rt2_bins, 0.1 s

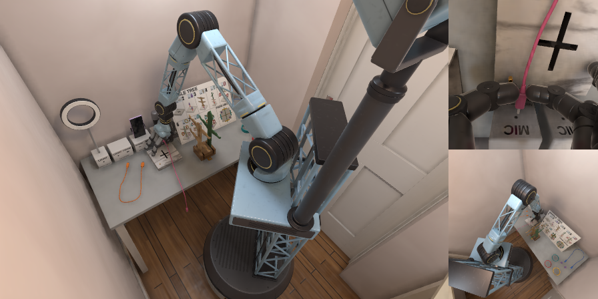R 615 -297 838, 12 3 -99, 61 79 10, 7, tips 0 -17 158, 30 94 176, 0 13 160, -30 102 174. Camera 182 620 1902, 6 -66 -74, -98 -16 7

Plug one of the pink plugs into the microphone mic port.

0 129 127 128 128 128 128 255 128 128 128 128 128 128 128 128 128 128 128 128
